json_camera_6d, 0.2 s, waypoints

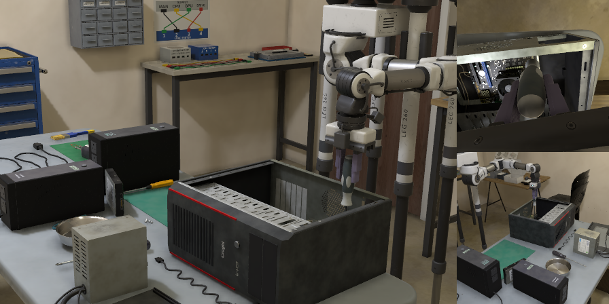R 285 56 1613, -1 96 30, 72 21 -66, 31. Base. Camera 731, 1 -96 -28
{"arm": {"position": [0.285, 0.056, 1.613], "rotation": [0.691, -0.206, 0.693, 0.723, 0.212, -0.658], "gripper": 0.031}, "base": [0.000, 0.000, 0.000]}

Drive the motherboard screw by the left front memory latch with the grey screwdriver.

{"arm": {"position": [0.286, 0.049, 1.610], "rotation": [0.345, -0.271, 0.899, 0.938, 0.118, -0.325], "gripper": 0.022}, "base": [0.000, 0.000, 0.000]}
